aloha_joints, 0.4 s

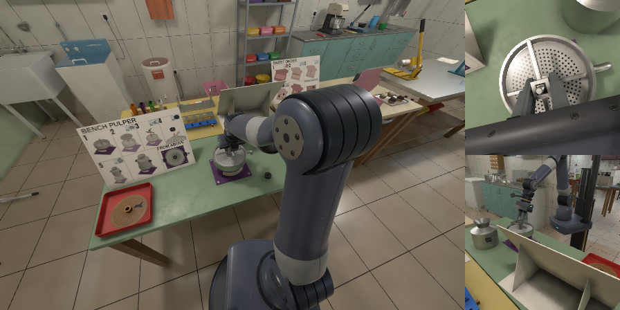R joints -23 26 93 -2 36 4, 526 197 152, 40 15 -91, 36 -93 0, 22. Torso joints 432. Camera 19 157 675, 66 3 -75, 5 -100 0
[-0.409, 0.457, 1.628, -0.039, 0.622, 0.072, 0.20, 0.432]

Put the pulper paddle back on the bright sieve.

[-0.406, 0.461, 1.629, -0.025, 0.623, 0.042, 0.38, 0.431]
